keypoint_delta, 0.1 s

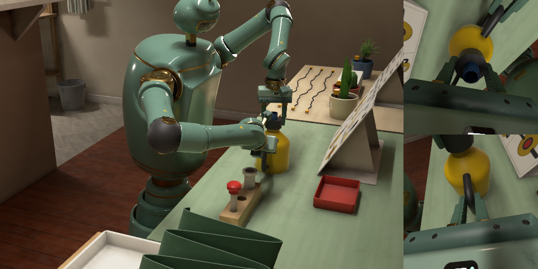R 203 632 1479, 31 57 76, 93 0 -37, 17. L 242 568 1578, 0 100 1, -100 0 5, 54. Base. Camera 743, 0 36 93, 100 1 0

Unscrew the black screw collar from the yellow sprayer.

R500499501514500494483500506 L500501499517500473484500530 B500500500
